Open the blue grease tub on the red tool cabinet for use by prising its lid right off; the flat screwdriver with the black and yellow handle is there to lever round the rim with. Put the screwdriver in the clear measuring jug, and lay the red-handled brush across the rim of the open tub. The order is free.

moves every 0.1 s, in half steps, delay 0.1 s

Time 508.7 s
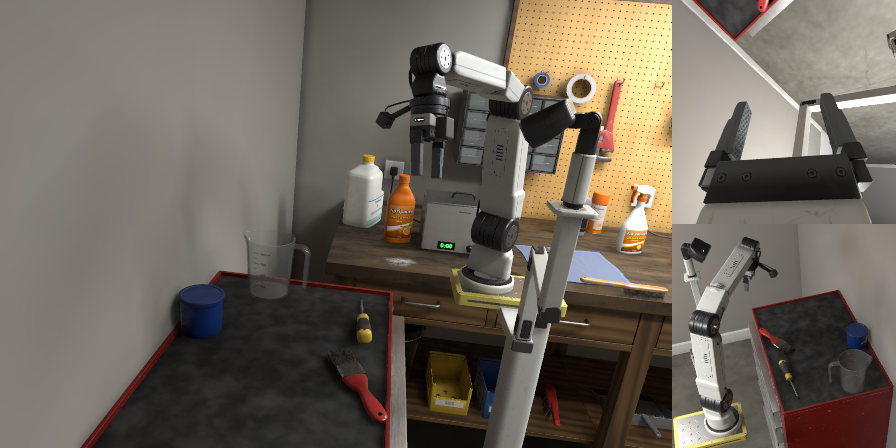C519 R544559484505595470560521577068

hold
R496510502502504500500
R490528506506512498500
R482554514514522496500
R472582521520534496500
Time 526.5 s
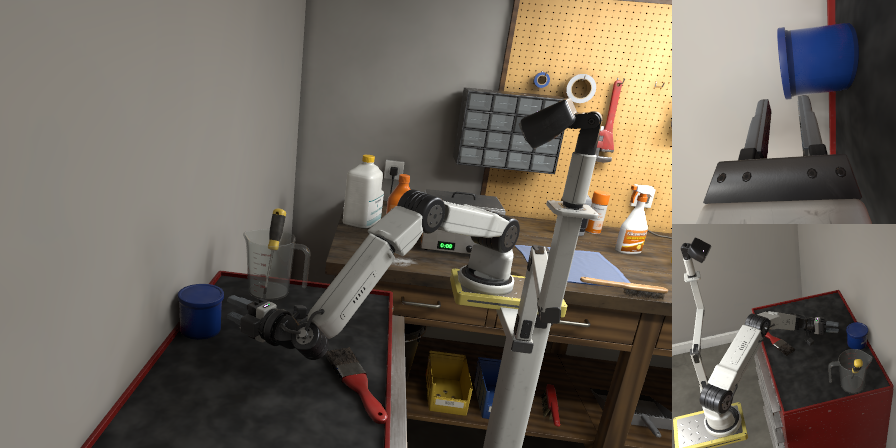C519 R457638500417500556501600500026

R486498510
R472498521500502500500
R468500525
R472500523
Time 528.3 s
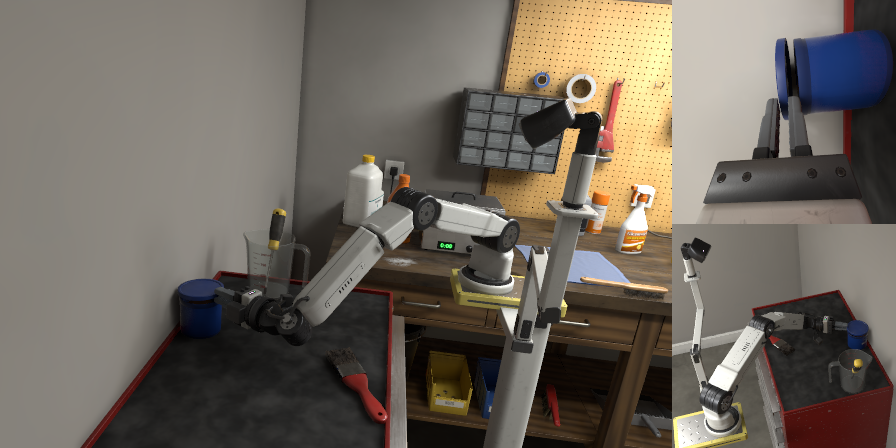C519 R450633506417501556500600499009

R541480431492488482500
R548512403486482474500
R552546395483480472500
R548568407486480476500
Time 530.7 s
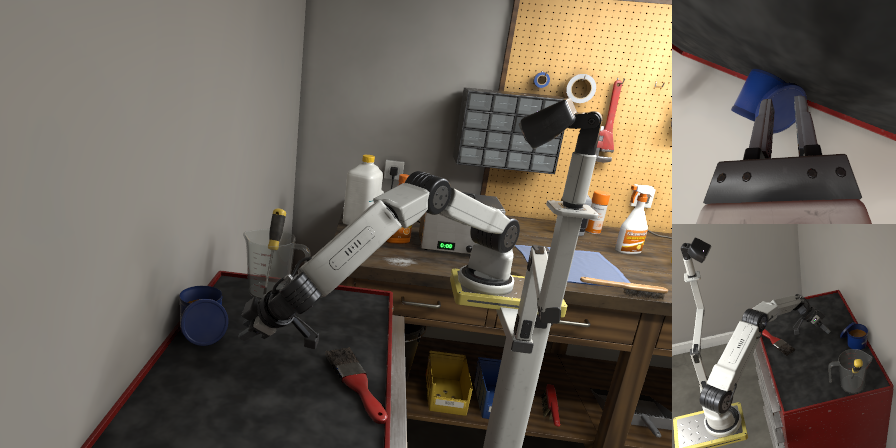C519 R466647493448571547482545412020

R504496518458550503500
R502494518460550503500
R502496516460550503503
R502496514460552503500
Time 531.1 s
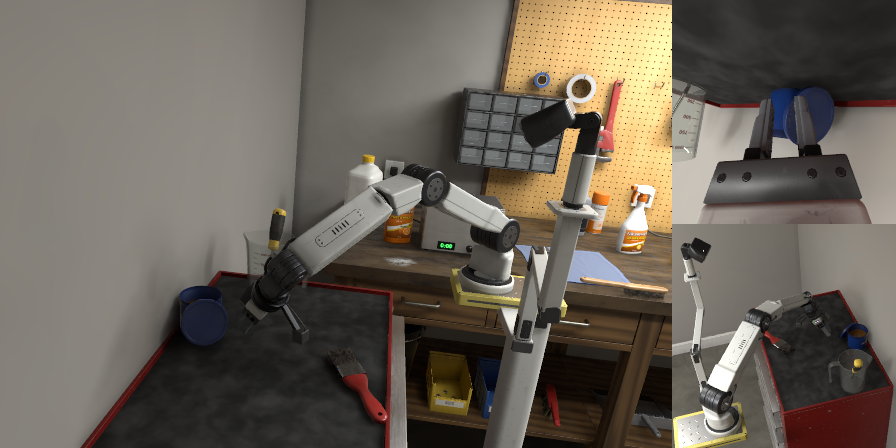C519 R466646497462584540449517416022

R502496512462552503500
R500496510464552503500
R500494510464552503500
R498494510464554501500
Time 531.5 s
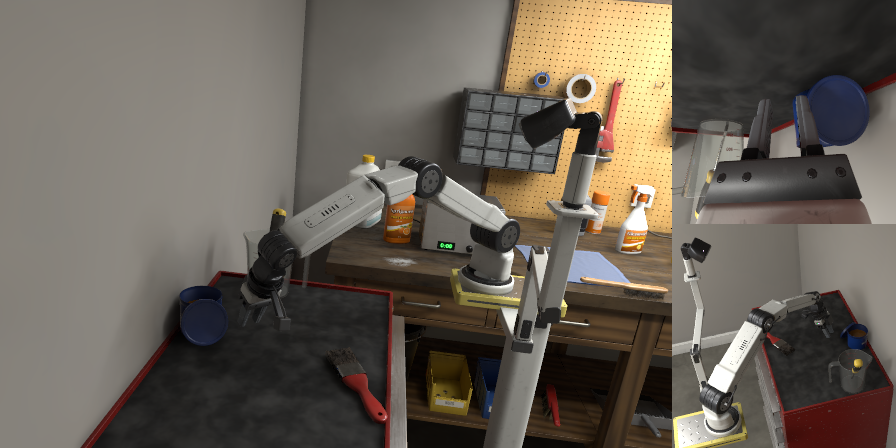C519 R467645500474593527420495440023

R498494508464554501500
R496494508466554501500
R496494508466556499500
R496494508466556497500
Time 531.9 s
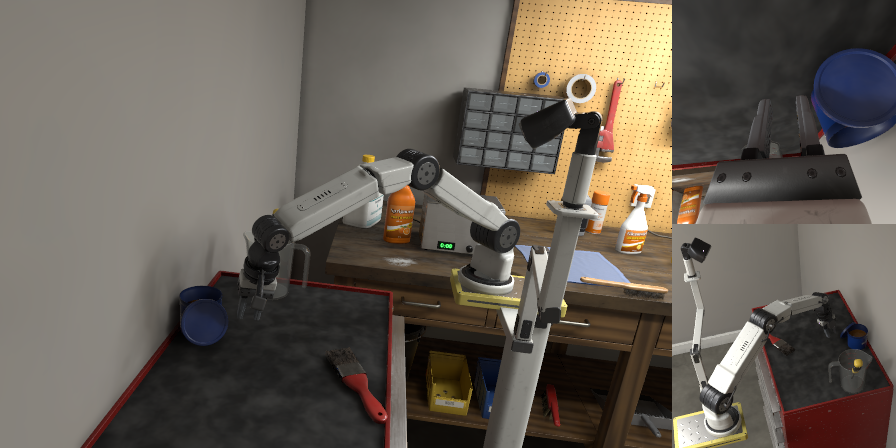C519 R466644501480597513405484475023

R494494508466556497500
R492492506468556497500
R490492506468556497500
R490494506468554495500
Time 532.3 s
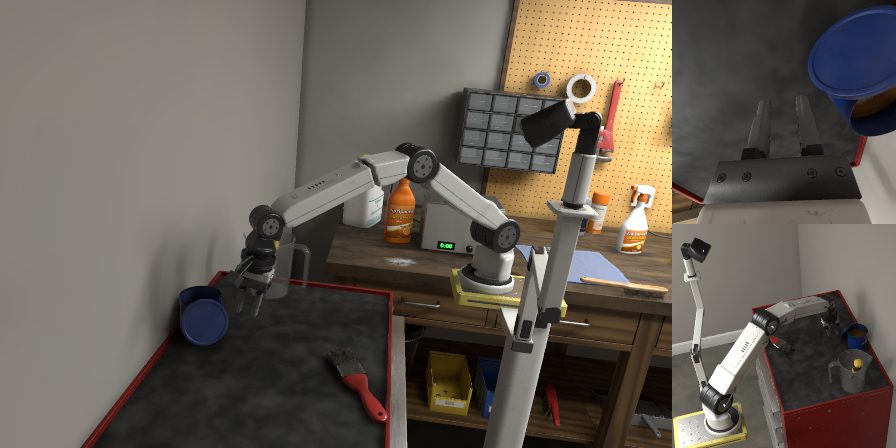C519 R465642503485599494404487526023

R490494508468554495500
R490492508468556493500
R488490510468556493500
R486492510466554491500
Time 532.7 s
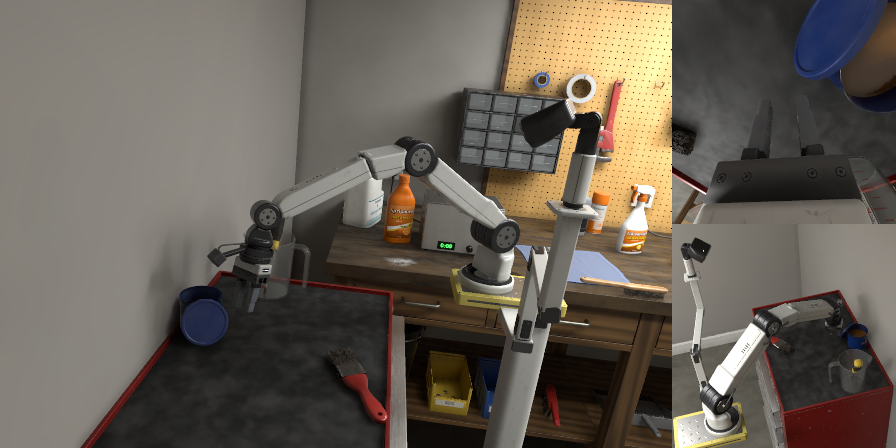C519 R463641504483596477423502564023

R486492510466554491500
R486492510468552491500
R488492508472548491500
R490494508478536492500
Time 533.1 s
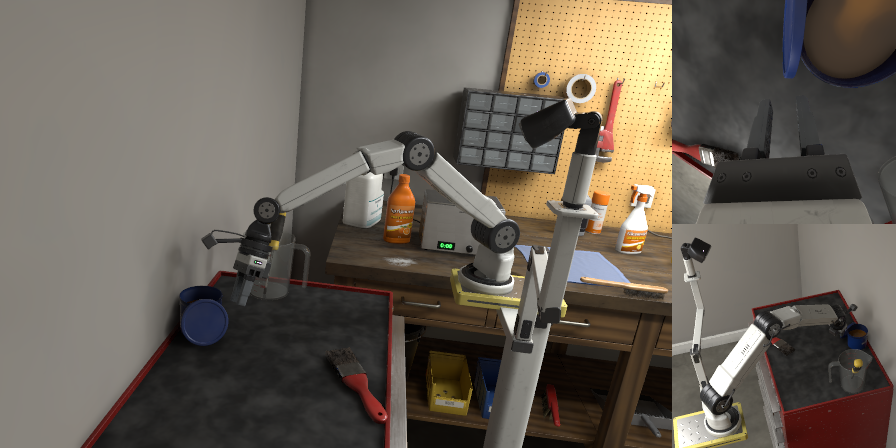C519 R460639507477590462454524585023

R492494504486522496500
R496498502494510498500
hold
hold
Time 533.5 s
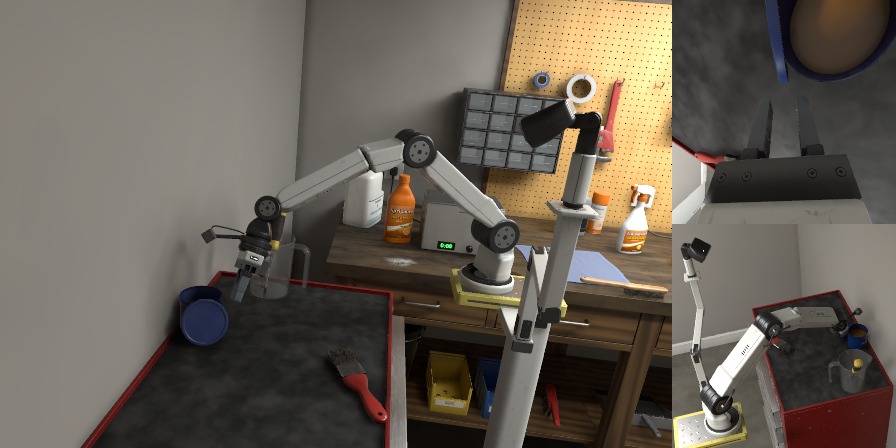C519 R458638507474587458468534589023

R498510496
R494520490
R492530484
R490534482
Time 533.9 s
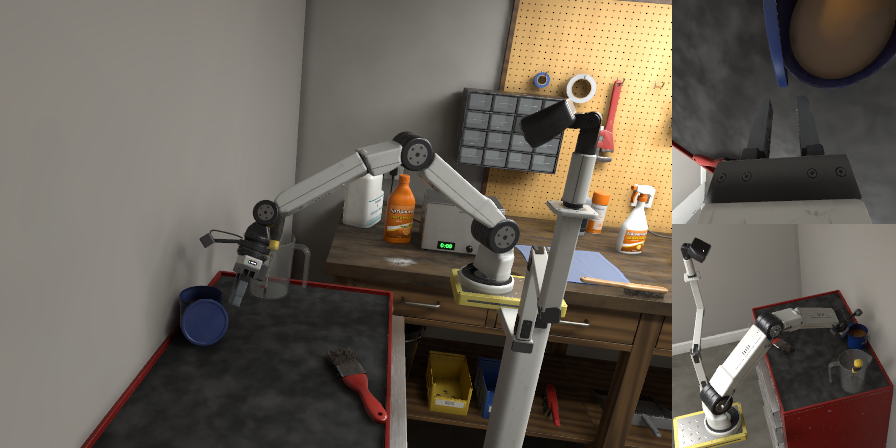C519 R457641506474587458468533589023

R490532484
R492526486
R494520488
R494516492
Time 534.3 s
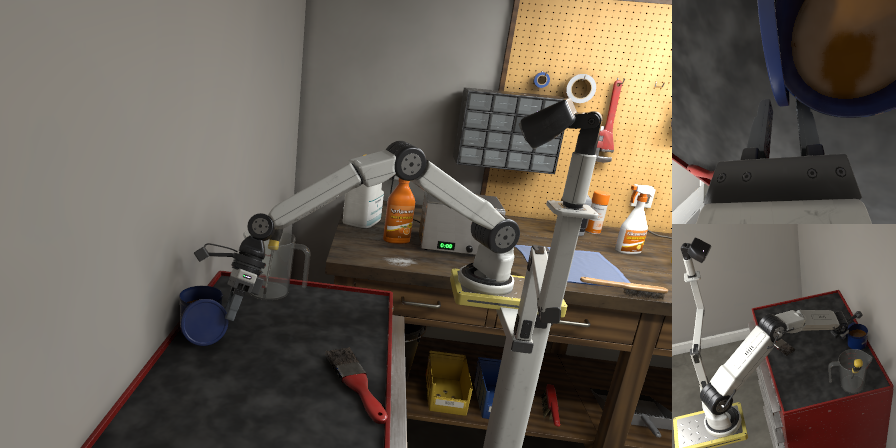C519 R455647503474587458468533589023

R496508496
hold
hold
R500500500500500500477
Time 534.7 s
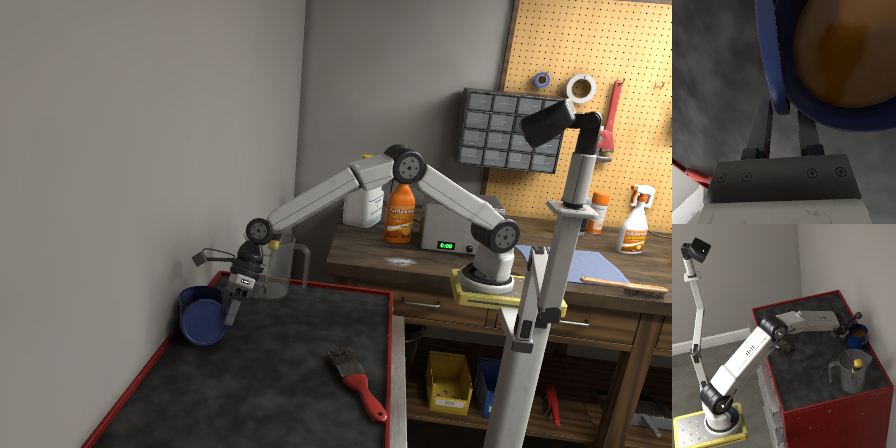C519 R455649502474587458467533589023

hold
hold
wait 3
R504494492
R508488484498500498500
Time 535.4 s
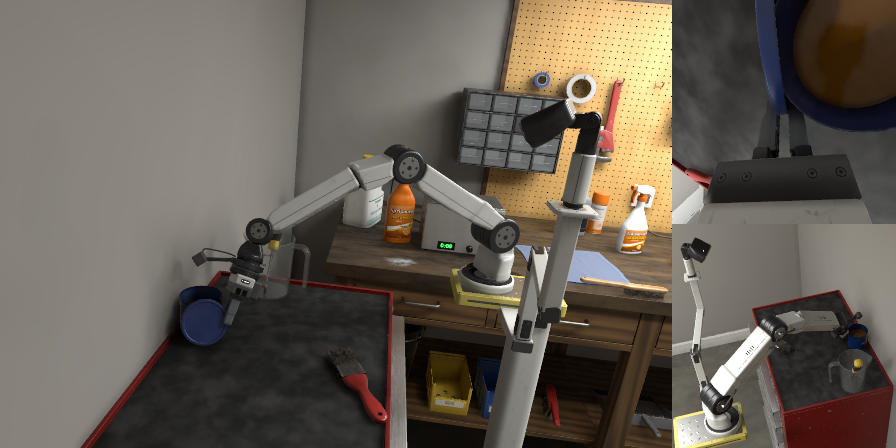C519 R455649502474587458467533588009

R516482476494500492500
R523482472486502484500
R533480465476502474500
R541478461465500465500
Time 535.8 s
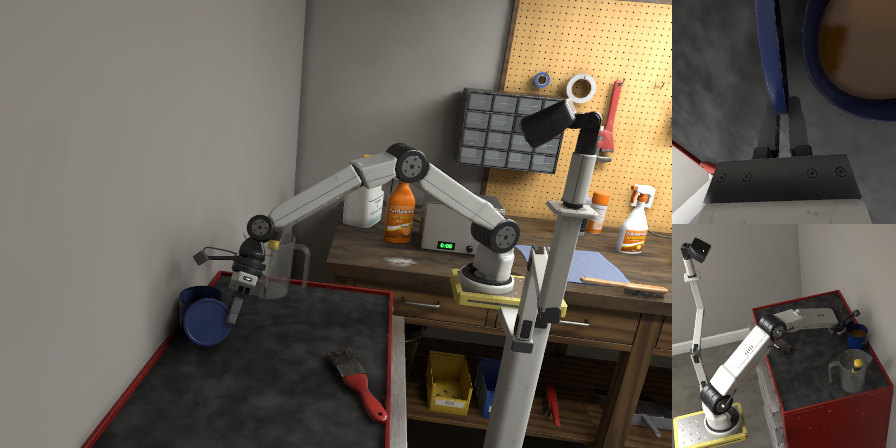C519 R458646498479586454470540587009

R543482457459500463500
R543490455455502463500
R539498457451504467500
R535504459449506469500
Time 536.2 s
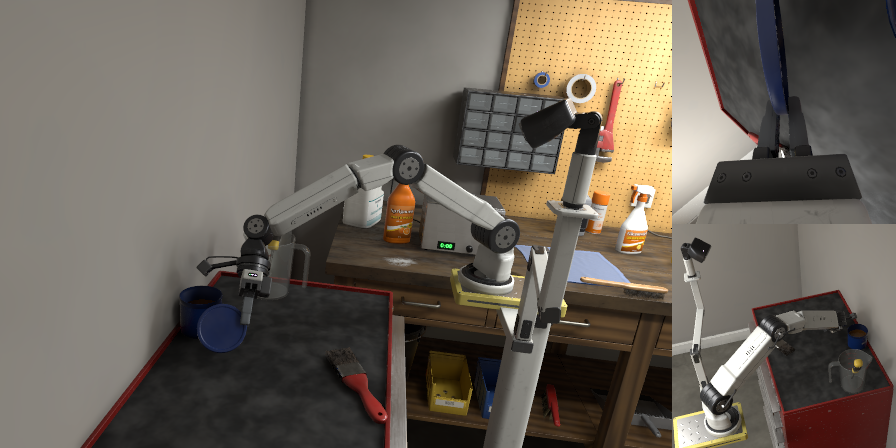C519 R467642488499572431485568572009

R529514461447506473500
R523522464448508477500
R515532472456510483500
R510538482468508491500
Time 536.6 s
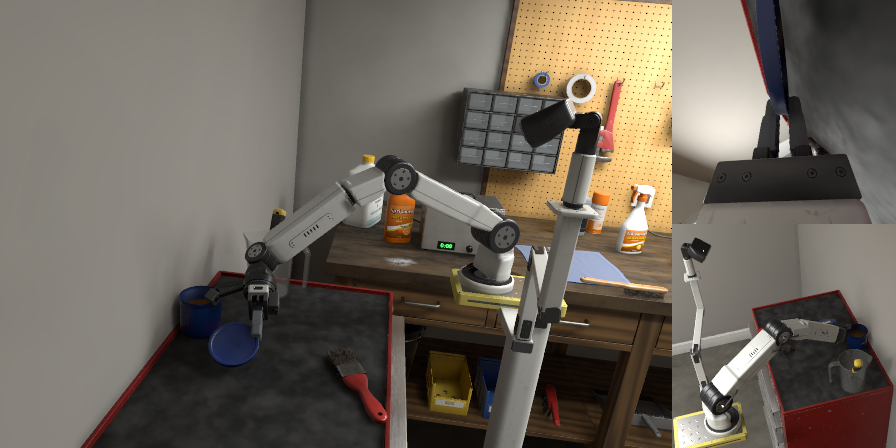C519 R474645480507541409505591541009

R504534490482504496500
R502526496494502498510
R500514498
R500506500
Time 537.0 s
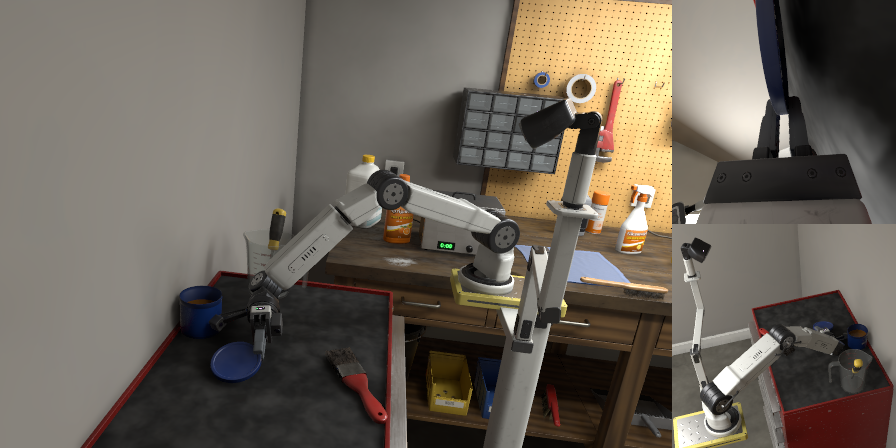C519 R475652478505526404510596526012

hold
hold
hold
hold
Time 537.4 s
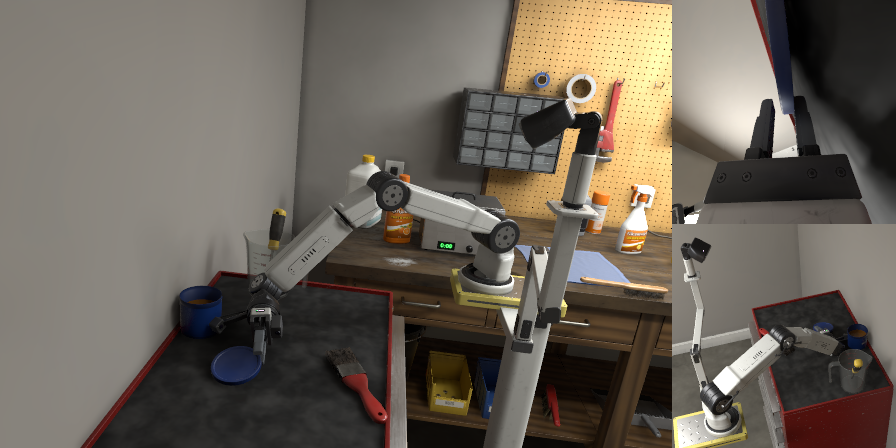C519 R475652478505526404510596526019

hold
R514500504
R530496509
R538482511
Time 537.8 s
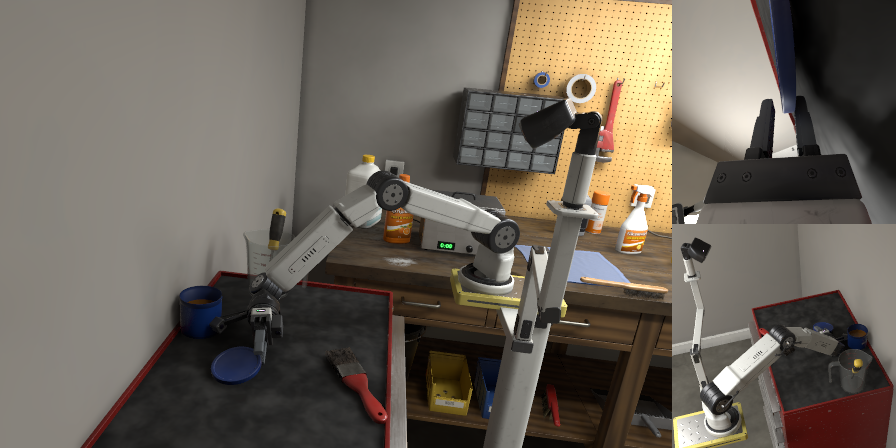C519 R476652478505526404511596527019

R538466509500498502500
R542454505506488512500
R548454501514476524500
R552470497521468534500
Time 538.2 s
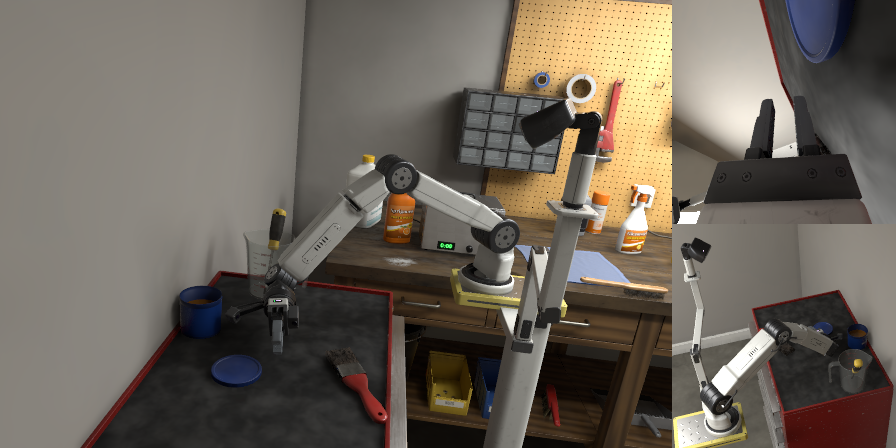C519 R484646480507528404506596528019

R550490495523464540500
R548500495523460544500
R544500497521458544527
R542500499519458544500
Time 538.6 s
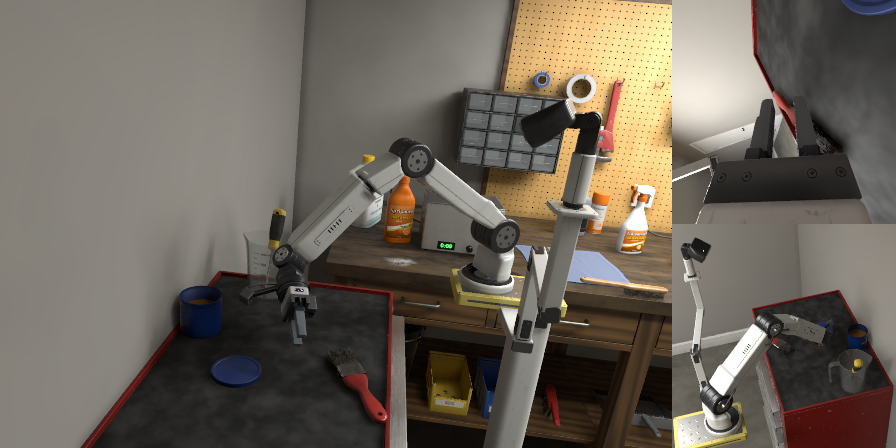C519 R495642479520546414471587540019

R540500501519458544540
R540498503517456542523
R536498503517456542500
R534500505515456542500
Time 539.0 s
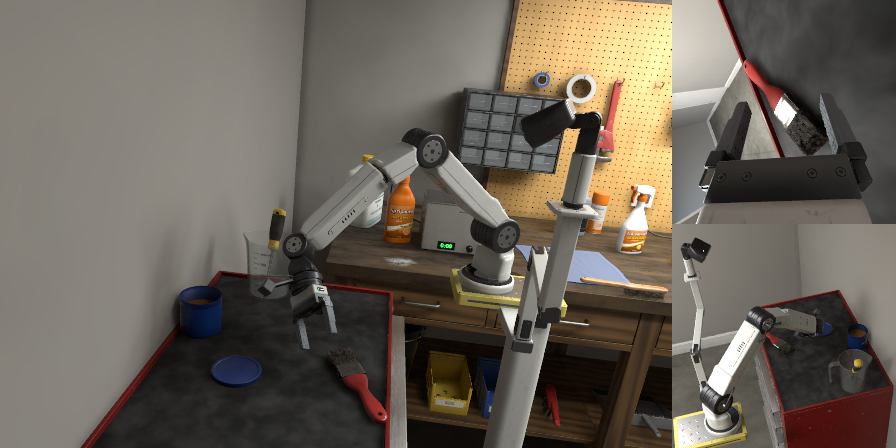C519 R504642479528565429434566535068

R532498505515454540500
R530498505513454540500
R528498507513452540500
R526498508513452538500
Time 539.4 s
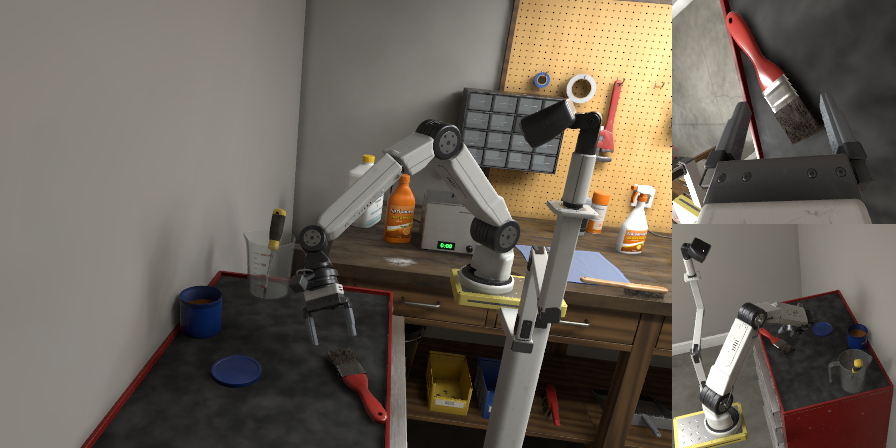C519 R511642481526580446409539513068

R524496506513452538500
R520496506511454536500
R518498506509458532500
R514498504506468524500
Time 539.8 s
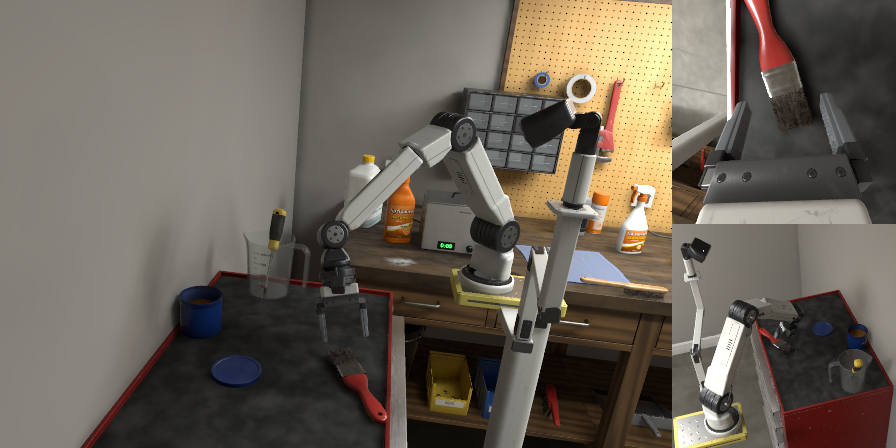C519 R516641482518590462403512481068

R510498504506478516500
R504498502504488508500
hold
R500500500
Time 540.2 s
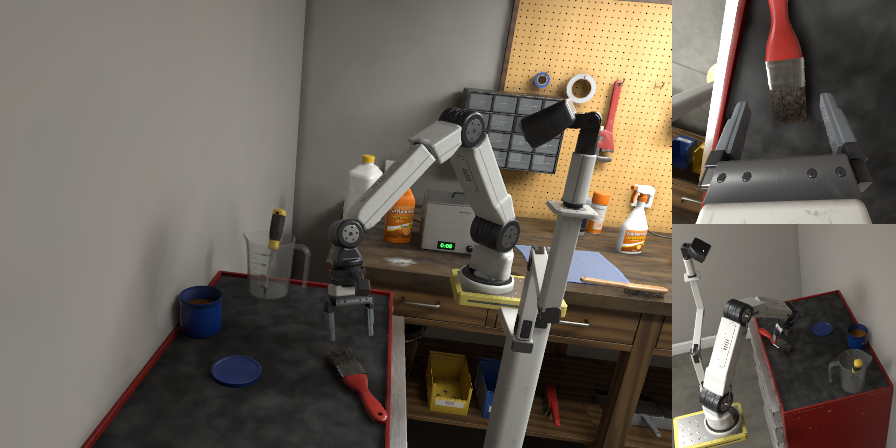C519 R518641483513594468407500464068

hold
R500502500
R500512496
R502524490
R504540482
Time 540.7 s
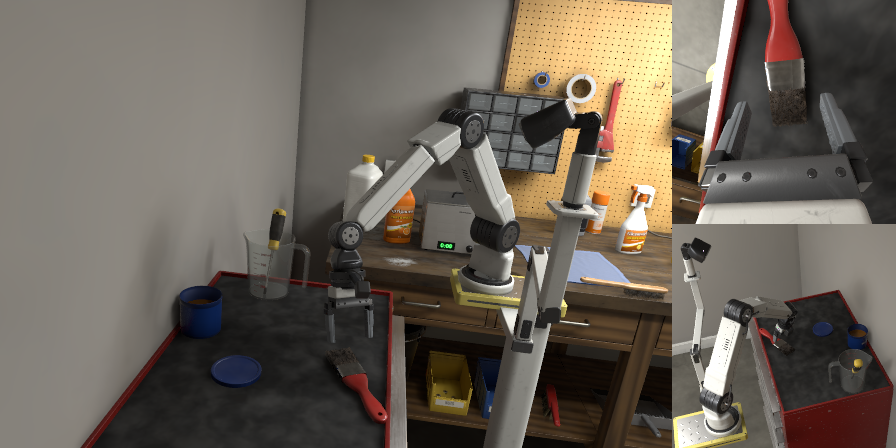C519 R518642482513594468407501464068

R506552480498502502500
R506550480
R506544484
R504536486
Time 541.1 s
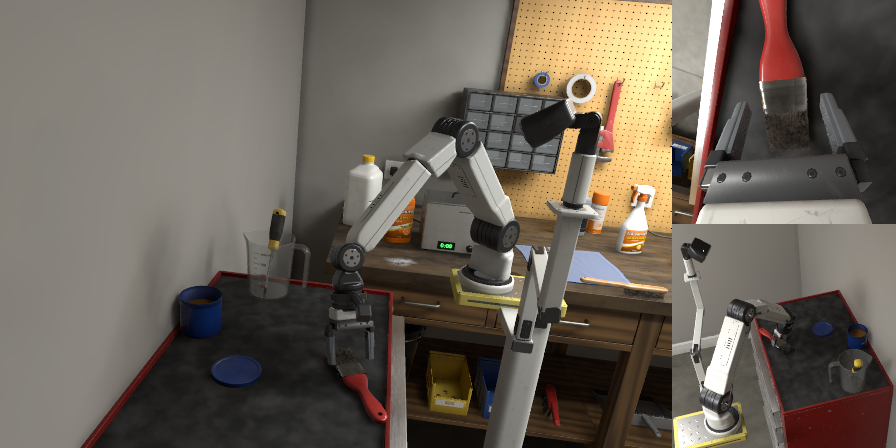C519 R519652478512594468406500465068

R504528490
R502516494
hold
hold
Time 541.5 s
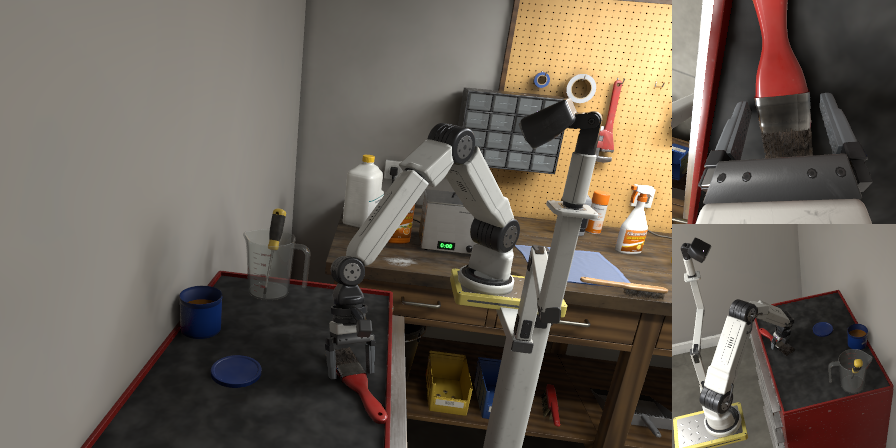C519 R520657476512594468406500465068

R500500500500500500460
R500500500500500500460
R500500500500500500460
R500500500500500500490
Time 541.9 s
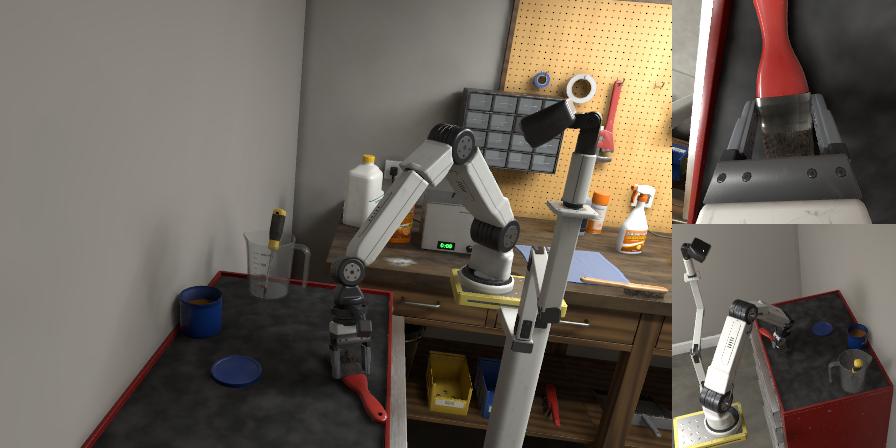C519 R520658476512594468406499465050

R500500502500500500490
R500500502500500500490
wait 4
R500482500
R498462500
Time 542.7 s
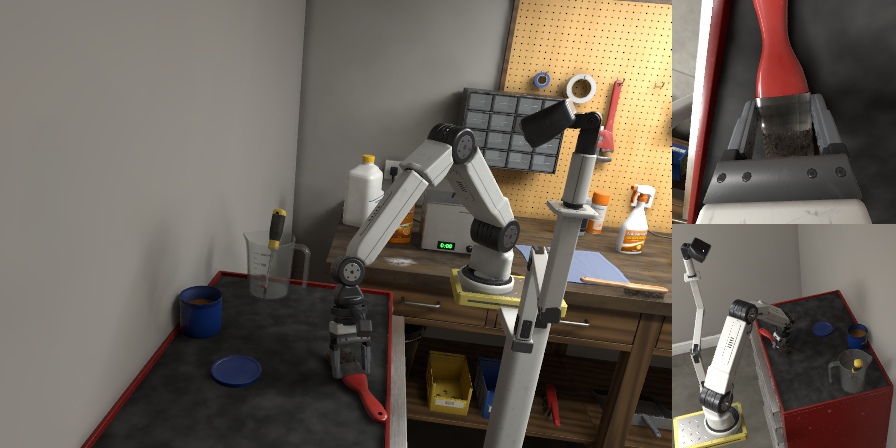C519 R520657477512594468406500465050

R486440504500504500500
R470430511502508498500
R434440523502520498500
R403460538500532498500
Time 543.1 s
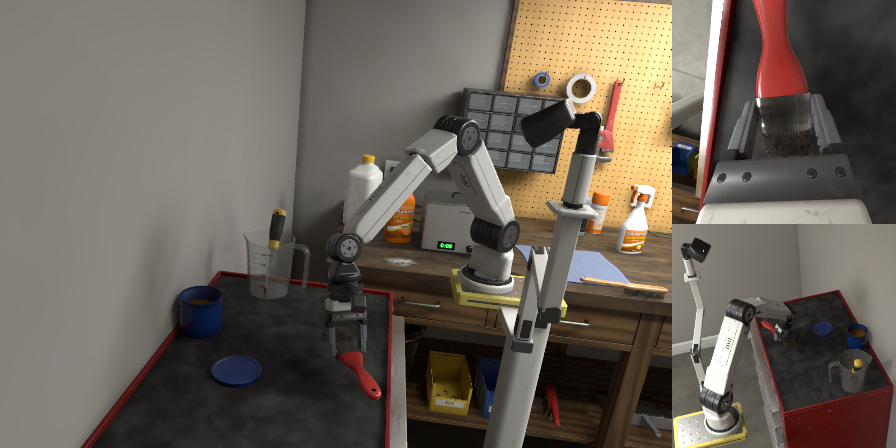C519 R515645478511594468405500469050

R387470548500538500500
R385474552500540500500
R385474556500540500500
R387474560500542500500
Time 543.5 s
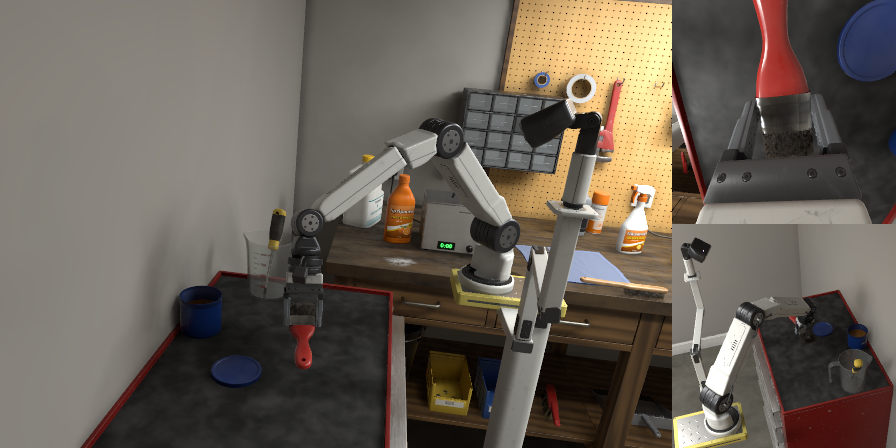C519 R491638488502594466400501497050

R391474564500542502500
R393474568500540502500
R395472572500540502500
R399474574500540500500
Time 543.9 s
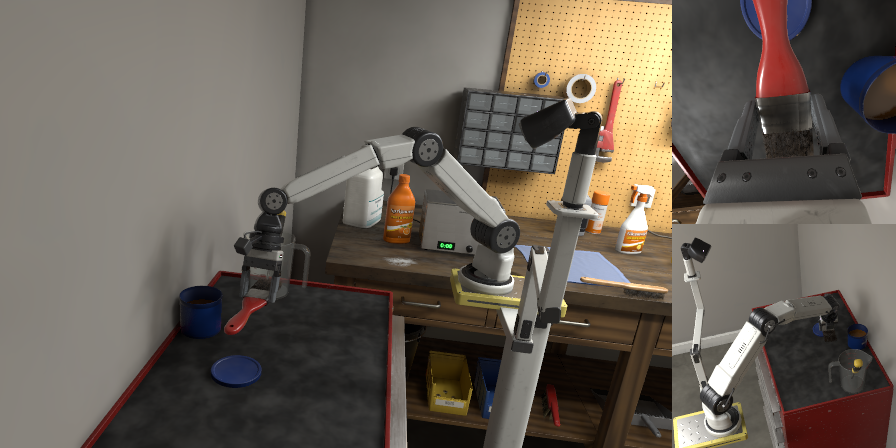C519 R468632502491594467404501527050

R409484568500536500500
R423496557500530502500
R443516535500518502500
R460532515
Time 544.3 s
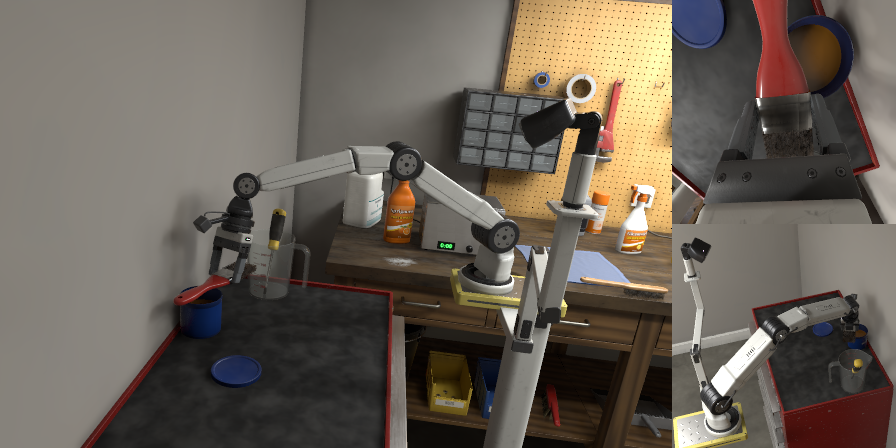C519 R450630516483594470413500550050

R480534504
R492524500500500500500
R498512498
hold
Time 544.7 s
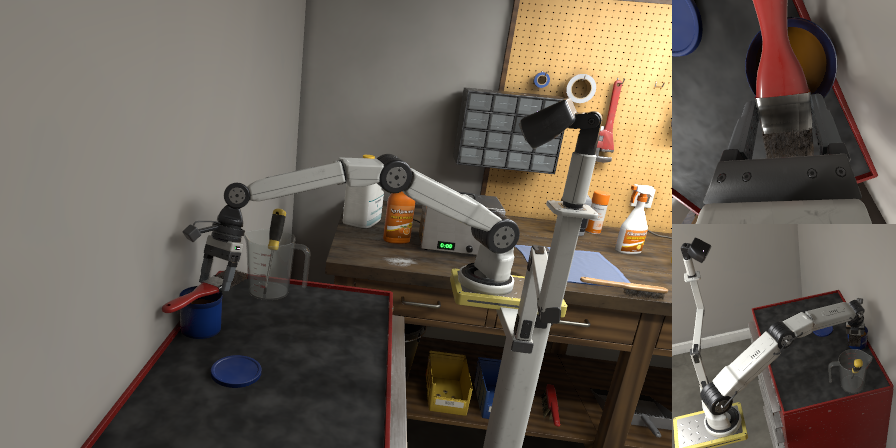C519 R445636517483594471414500551050

R502500500
hold
hold
R500500500500500500514
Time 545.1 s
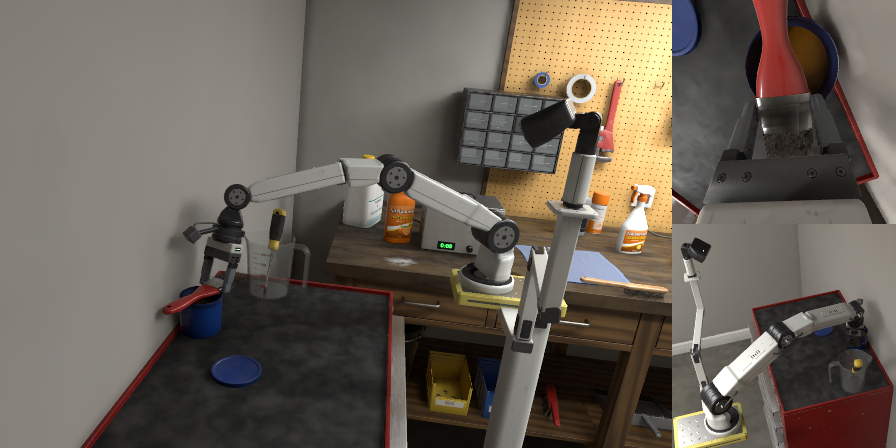C519 R446637517483594471414500551050

hold
hold
hold
R500498500
R502486504
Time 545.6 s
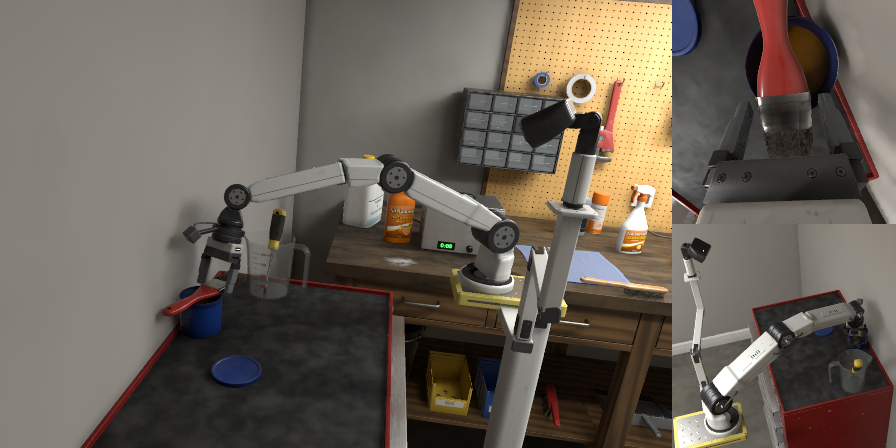C519 R446636517483594471414500551064

R506472508
R512460512
R520448516
R538440519
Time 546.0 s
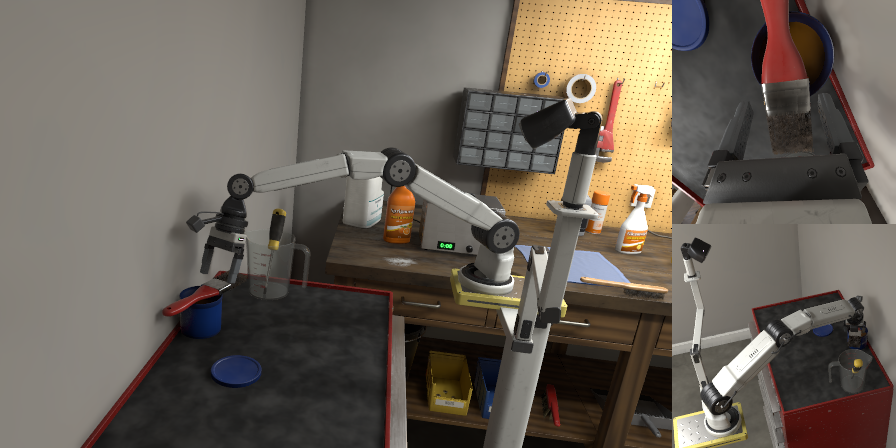C519 R448630519483594471414500551064

R554436519
R558436519
R556440517
R544454513
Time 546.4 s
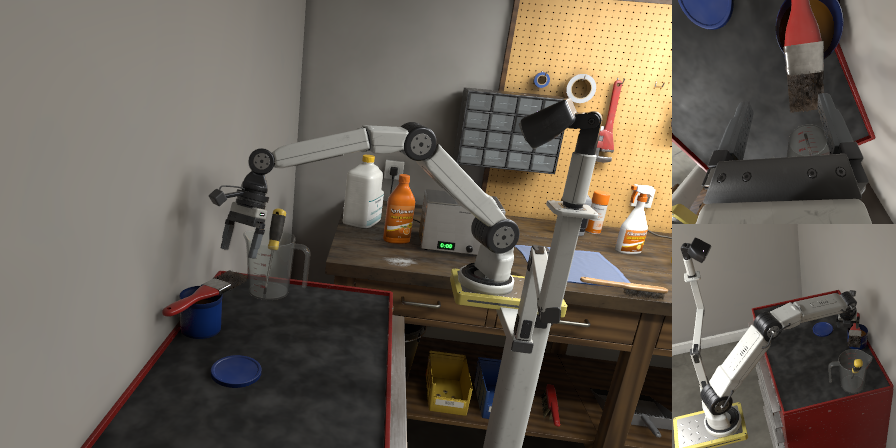C519 R458616523483594471414500551064

R530470509
R514486504
hold
R500500500
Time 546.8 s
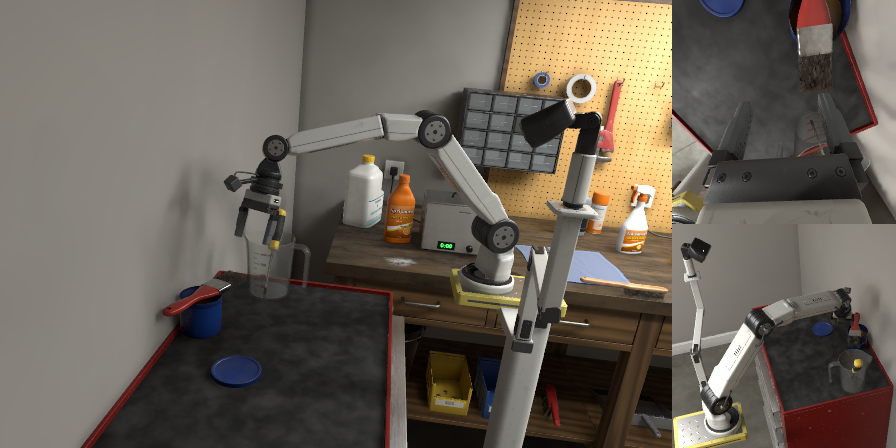C519 R464611524483594471414500551064

hold
hold
hold
hold
